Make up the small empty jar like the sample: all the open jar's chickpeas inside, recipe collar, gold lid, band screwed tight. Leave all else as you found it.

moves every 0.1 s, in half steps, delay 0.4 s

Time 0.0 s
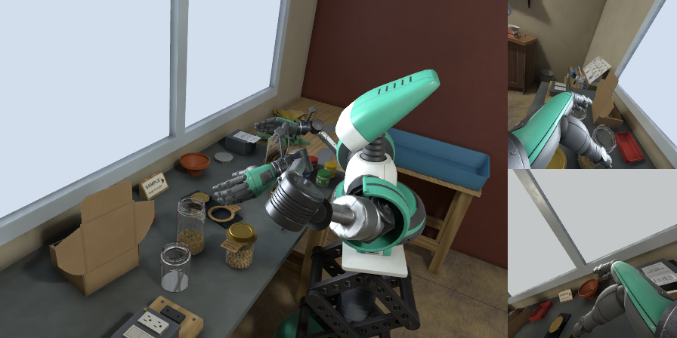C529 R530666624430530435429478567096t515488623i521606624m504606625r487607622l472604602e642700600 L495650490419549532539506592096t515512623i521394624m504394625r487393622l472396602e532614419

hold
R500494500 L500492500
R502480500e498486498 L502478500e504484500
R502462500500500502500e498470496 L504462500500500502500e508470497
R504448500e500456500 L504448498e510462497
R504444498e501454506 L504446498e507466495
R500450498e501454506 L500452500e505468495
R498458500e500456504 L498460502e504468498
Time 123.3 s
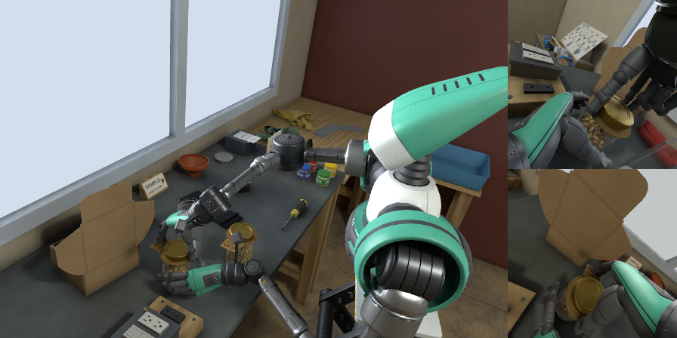C529 R466685459499600499417499556096t514490623i524606624m507605625r490541560l478540555e539632514 L469701455434537565570500571096t514518620i521383618m504388622r487387619l473393600e570693376

R498440500 L540478459e531488456
R498458500l500501501 L527484473e521490469
R500482502 L515492486
R500494500
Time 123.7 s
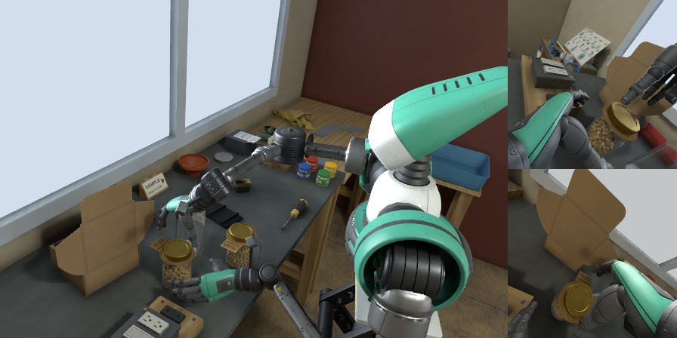C529 R466671459498600499417499555096t515488623i524605624m507606625r490541565l479538558e538626514 L479695446434537565570500571096t515522618i521384618m504384620r487383616l472387596e577692365

hold
hold
hold
hold
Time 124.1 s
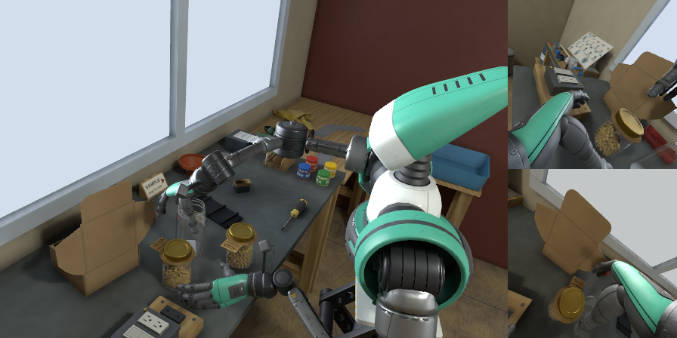C529 R466662459499600499417499555096t515488623i524605624m507606625r490541566l479539559e538622514 L485692439434537565570500571096t515522618i521384618m504384620r487383616l472386595e582690358

hold
R502498500
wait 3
R500500500
hold
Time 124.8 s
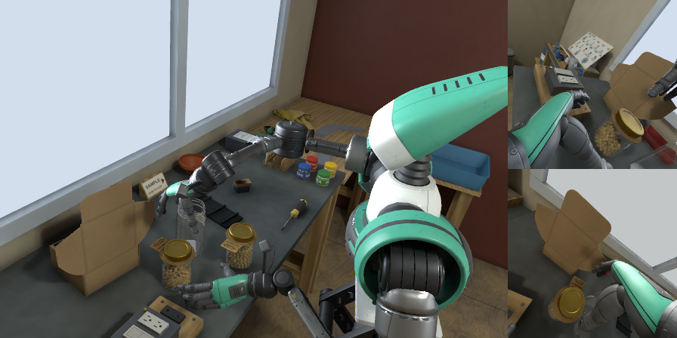C529 R466662458499600499417499555096t515488623i524605624m507606625r490541566l479539560e538622514 L485692439434537565570500571096t515522618i521384618m504384620r487383616l472386595e582690358

hold
hold
hold
hold
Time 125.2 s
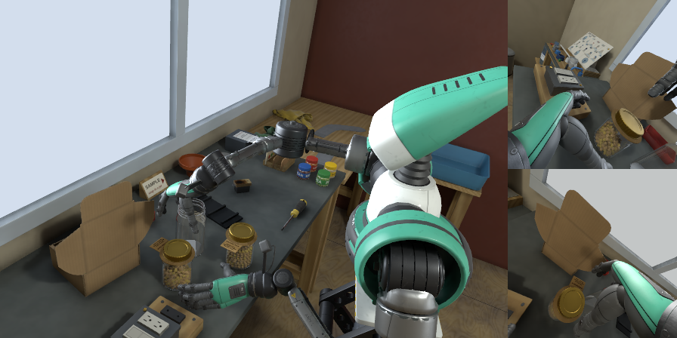C529 R466662459499600499417499555096t515488623i524605624m507606625r490541566l479539560e538622514 L485692439434537565570500571096t515522618i521384618m504384620r487383616l472386595e582690358

hold
hold
hold
hold
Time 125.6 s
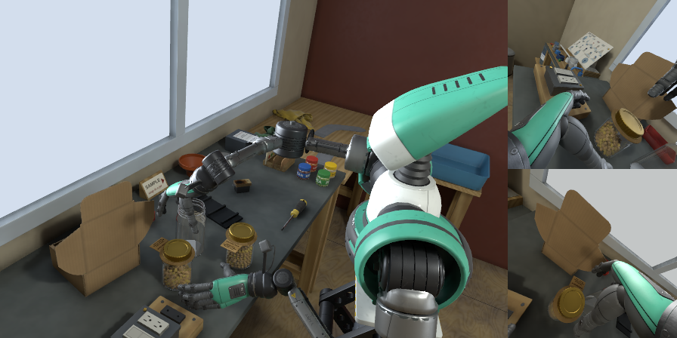C529 R466662459499600499417499555096t515488623i524605624m507606625r490541566l479539560e538622514 L485692439434537565570500571096t515522618i521384618m504384620r487383616l472386595e582690358

done
